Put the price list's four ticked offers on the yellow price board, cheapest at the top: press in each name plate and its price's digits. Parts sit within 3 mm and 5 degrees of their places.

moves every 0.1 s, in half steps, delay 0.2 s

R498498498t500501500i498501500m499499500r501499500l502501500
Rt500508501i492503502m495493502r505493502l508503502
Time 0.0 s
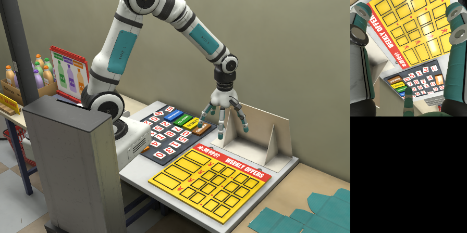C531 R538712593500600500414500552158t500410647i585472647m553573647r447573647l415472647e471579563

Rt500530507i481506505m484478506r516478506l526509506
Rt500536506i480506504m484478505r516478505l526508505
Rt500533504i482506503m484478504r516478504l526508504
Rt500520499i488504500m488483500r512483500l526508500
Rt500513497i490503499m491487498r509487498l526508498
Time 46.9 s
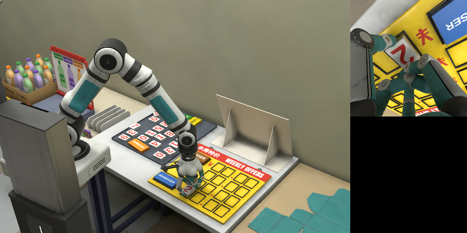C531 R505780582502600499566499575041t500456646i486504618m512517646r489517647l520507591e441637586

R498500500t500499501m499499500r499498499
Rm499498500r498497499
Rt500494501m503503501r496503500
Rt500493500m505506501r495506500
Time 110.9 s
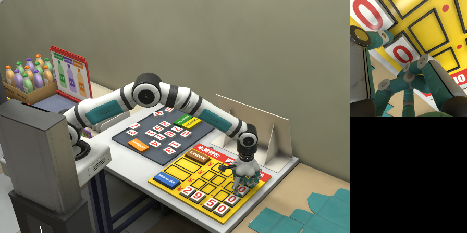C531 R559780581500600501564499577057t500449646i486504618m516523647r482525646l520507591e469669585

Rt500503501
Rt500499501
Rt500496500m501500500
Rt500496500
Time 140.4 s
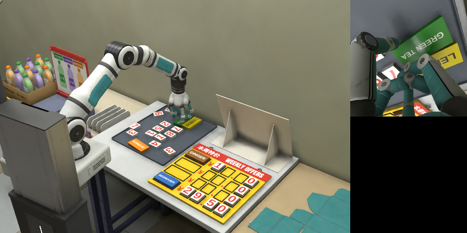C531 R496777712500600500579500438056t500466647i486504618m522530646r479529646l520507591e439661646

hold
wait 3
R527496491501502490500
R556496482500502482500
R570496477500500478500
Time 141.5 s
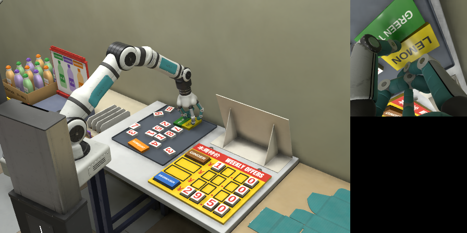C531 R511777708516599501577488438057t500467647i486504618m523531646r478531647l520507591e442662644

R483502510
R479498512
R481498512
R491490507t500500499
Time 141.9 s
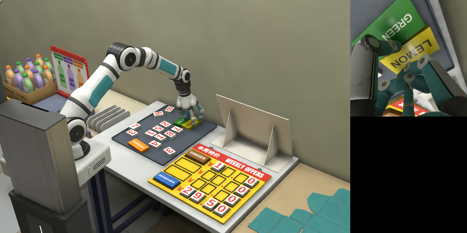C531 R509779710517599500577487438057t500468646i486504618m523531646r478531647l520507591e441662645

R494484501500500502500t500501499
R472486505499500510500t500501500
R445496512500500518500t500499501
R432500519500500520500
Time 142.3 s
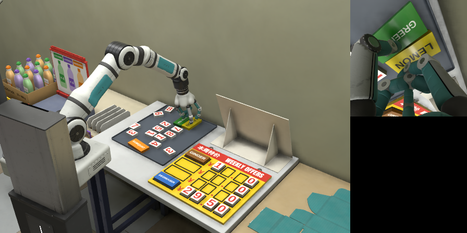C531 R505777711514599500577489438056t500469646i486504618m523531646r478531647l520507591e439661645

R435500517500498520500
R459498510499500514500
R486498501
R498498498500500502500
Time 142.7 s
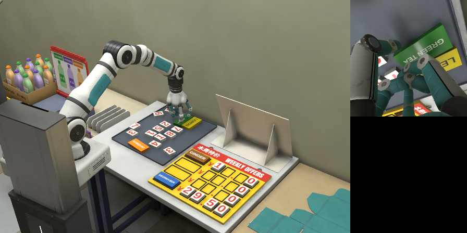C531 R492777715501600500578499438057t500467647i486504618m523531646r478531647l520507591e437661647

hold
R508498495
R537500484501500492500
R569500471500500482500
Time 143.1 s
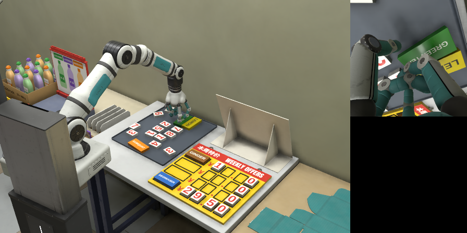C531 R493777715500600500578500438057t500467647i486504618m523531646r478531647l520507591e438661647

R587498465502500478500
R583500467502500480500
R550508479501500486500
R517514492
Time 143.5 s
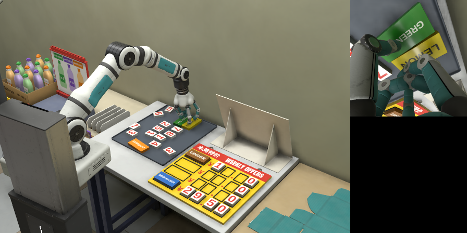C531 R509777709514599501578490438057t500467647i486504618m523531646r478531647l520507591e441662644

R500510500
hold
hold
Rt500499500
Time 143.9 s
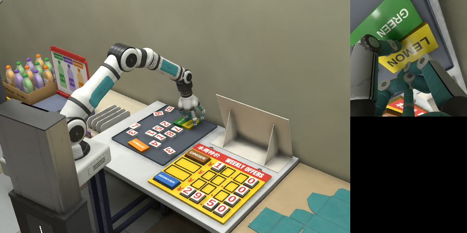C531 R511779708516599501577488438056t500468646i486504618m523531646r478531647l520507591e442663644

Rt500499500
R494500501t500500499
R488498505
R487498509t500500501
R485498510t500499502
R485498508t500498502
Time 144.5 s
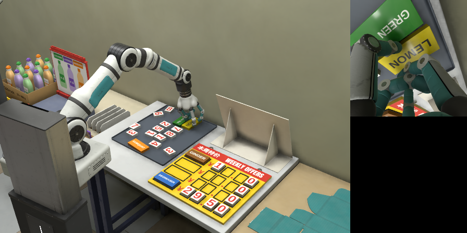C531 R510779710516599500577487438055t500470645i486504618m523531646r478531647l520507591e441663645

R485498508t500496502
Rt500494502
R496500500t500493501
Rt500492501
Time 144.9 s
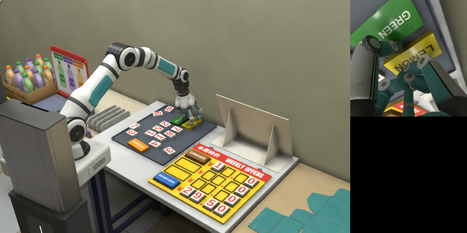C531 R507779711516599500577487438056t500470646i486504618m523531646r478531647l520507591e440663646

Rt500492500
Rt500494500
Rt500498500
Rt500502501
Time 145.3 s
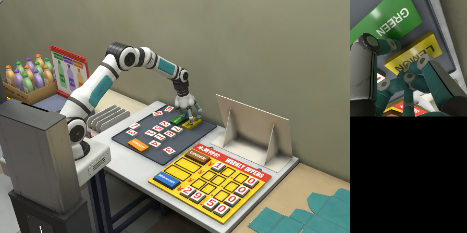C531 R507779711516599500577488438059t500465645i486504618m523531646r478531647l520507591e440663646

Rt500506501
R500492498t500508501
R500482498t500508501
R482480504501502506500t500500501
R453490513499504514500t500495500
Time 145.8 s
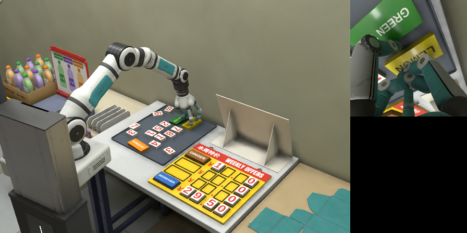C531 R507779711516599500577487438054t500471646i486504618m523531646r478531647l520507591e440662646

R436498519500504520500
R430502519500504522500
R447500514500504518500
R474500505
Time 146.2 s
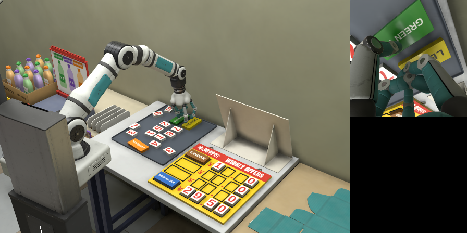C531 R495777715504600500576497436057t500468647i486504618m523531646r478531647l520507591e438662647

hold
hold
hold
R500508500
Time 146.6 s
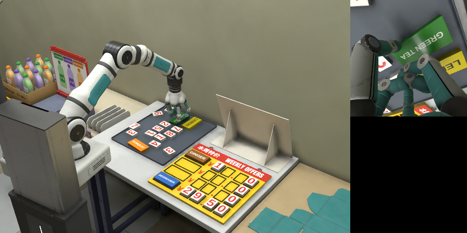C531 R492777716500600500576500435057t500468647i486504618m523531646r478531647l520507591e437662648

R500516500
R500522498
R500520498
R500514498
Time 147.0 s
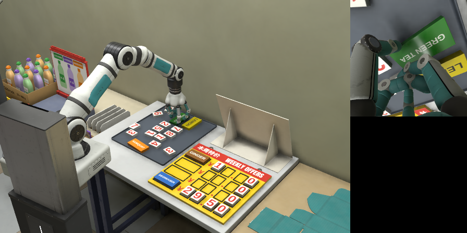C531 R492781716500600500576500435057t500468647i486504618m523531646r478531647l520507591e438664648

Rr499500500
Rt500502499
Rt500503498m500499500
Rt500506498m496494500r502495500
Rt500508498m494491500r505491500
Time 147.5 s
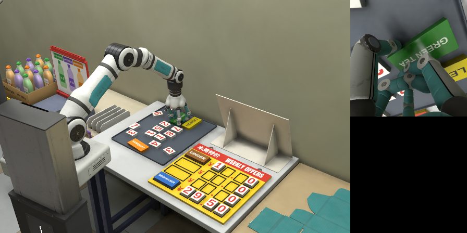C531 R492783716500600500576500435058t500468646i486504618m523532646r477532647l520507591e438665649

Rt500510498m492488499r507488499
Rt500512498m492486498r508486498
Rt500514497m491486496r509486496
Rt500515496m491485494r510485494
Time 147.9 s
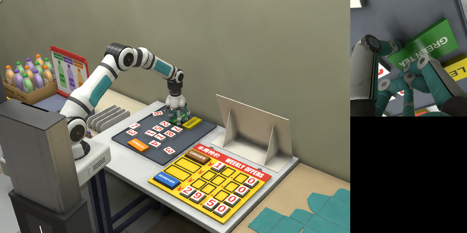C531 R492782716500600500576500435053t500468647i486504618m521529649r479529648l520507591e438664649

Rt500517493m493488494r509487493
hold
hold
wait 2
R499472492500496500500
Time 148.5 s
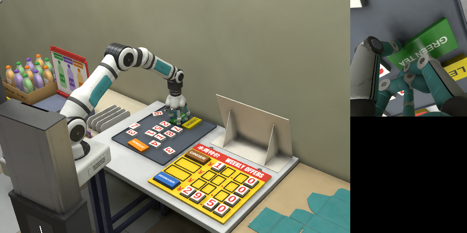C531 R492782716500600500576500435053t500469648i486504618m521529648r479529648l520507591e438664649

R500448480500490500500
R504448443500480498500
R506468403500470500500
R509484378500458500500
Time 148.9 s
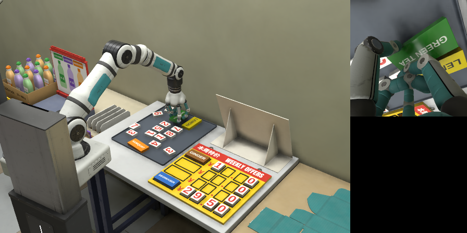C531 R492775711500600500581500441053t500469648i486504618m521529648r480529648l520507591e436658644

R511494372500452500500
R508500370500446500500
R508500368498444500500
R508498368498440498500
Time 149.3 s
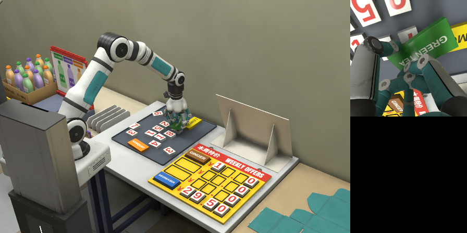C531 R493773685500600501596500472053t500469648i486504618m521529648r480529648l520507591e436645631

R508498370498438498500
R508498370498438500500
R508498370498440500500
R508500370498440498500
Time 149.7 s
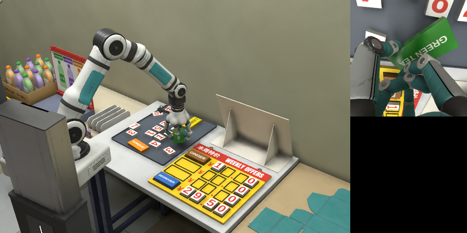C531 R495773657501600500599499516053t500469648i486504618m521529648r480529648l520507591e435638618

R506500371498442498500
R507498375498446500500
R508498381498452500500
R507500395498462500500
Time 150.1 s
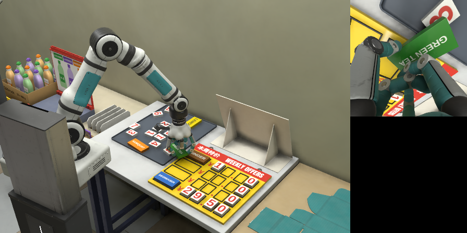C531 R496773629501600501583499555053t500469648i486504618m521529648r480529648l520507591e433634605

R505504411498470500500
R503510433498480498500
R503514453498486498500
R501510476
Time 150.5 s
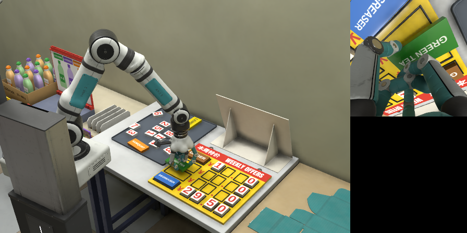C531 R498775610501600500569499573053t500469648i486504618m521529648r480529648l520507591e434633598

R499502492500498500500
hold
hold
hold
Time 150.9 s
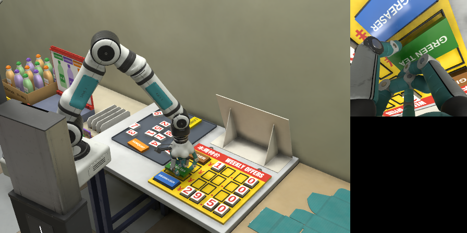C531 R498776607501600500566499575053t500469648i486504618m521529648r480529648l520507591e435633597

R500500500
R500504500
R498510500498500502500
R498514500
R498514500500502502500
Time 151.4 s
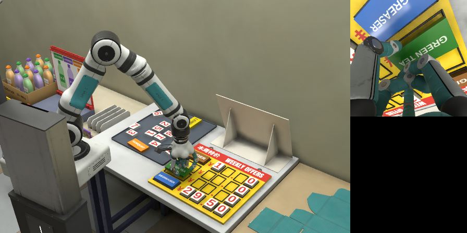C531 R498777607501600500566500575053t500469648i486504618m521529648r480529648l520507591e436634597

R498510498
R498504498500500500500
hold
hold
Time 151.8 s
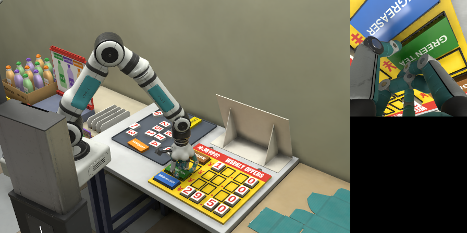C531 R498780607500600500567501575052t500468648i486504618m520529648r480529647l520507591e438635597

hold
hold
R498498500
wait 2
Rt500490500m505506500r495506500
Rt500482499m508511500r492511500
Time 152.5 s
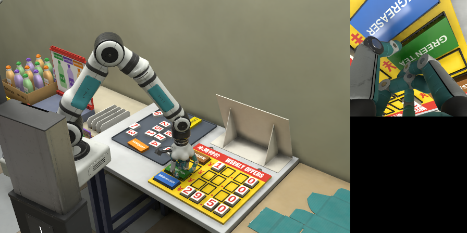C531 R497780607500600499567501575052t500468648i486504618m520529648r480529647l520507591e438635597

Rt500477497m509513499r491513499
R498500500t500486499m506508500r494508500
Rt500490500m499499500r500499500
Rt500496504m497495501r503495501
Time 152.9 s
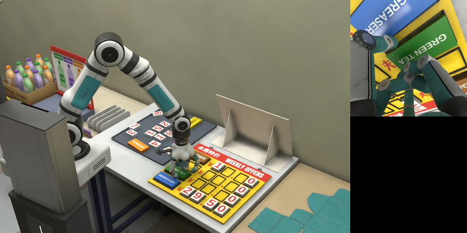C531 R498780608500600500567500575077t500457645i486504618m528539647r472540647l520507591e438635597

Rm496495500r504495500
hold
Rt500495502r502498500
Rm499499500
